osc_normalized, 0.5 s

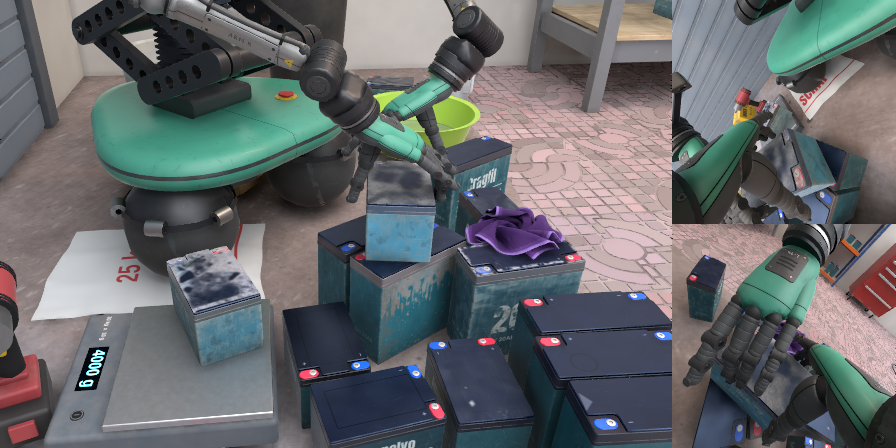R 507 -97 266, -5 5 -100, 66 75 1, 96, tips 11 -13 122, 26 142 99, 4 113 125, -14 113 119, -37 122 87. L 476 -14 274, 16 -16 -97, 74 67 2, 96, tips 17 15 122, 24 -140 101, 2 -114 126, -13 -115 119, -37 -121 88. Camera 936 -777 671, -53 68 -50, 78 62 1

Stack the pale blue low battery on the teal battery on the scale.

[0.039, -0.007, -0.024, -0.045, 0.061, -0.064, -1.00, 0.000, 0.000, 0.000, 0.000, -0.007, 0.000, -0.002, 0.017, -0.010, 0.000, 0.000, 0.000, 0.000, 0.000, 0.000, -0.046, -0.010, -0.062, 0.044, -0.082, -0.069, -1.00, 0.000, 0.000, 0.000, 0.000, 0.000, 0.000, 0.031, -0.040, -0.031, 0.000, 0.000, 0.000, 0.000, 0.000, 0.000]
